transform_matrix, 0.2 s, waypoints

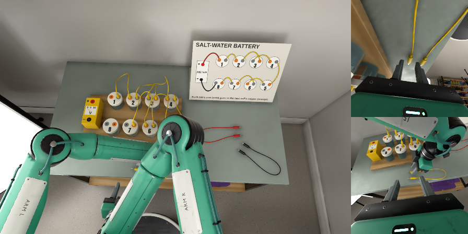R 377 -3 180, 78 -7 -63, -10 -100 -1, 54. L 506 -31 32, 10 50 -86, -98 20 0, 31. Base. Camera 286 -170 1062, 38 -2 -93, -4 -100 1
right matrix: 0.622 -0.098 0.777 0.377 -0.067 -0.995 -0.072 -0.003 0.780 -0.007 -0.626 0.180; gripper: 0.054
left matrix: -0.172 -0.980 0.101 0.506 -0.843 0.199 0.499 -0.031 -0.509 0.001 -0.861 0.032; gripper: 0.031
base: 0.000 0.000 0.000

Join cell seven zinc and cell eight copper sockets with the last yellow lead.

right matrix: 0.622 -0.098 0.777 0.377 -0.067 -0.995 -0.072 -0.003 0.780 -0.007 -0.625 0.180
left matrix: -0.172 -0.980 0.103 0.506 -0.844 0.200 0.498 -0.030 -0.508 -0.001 -0.861 0.019
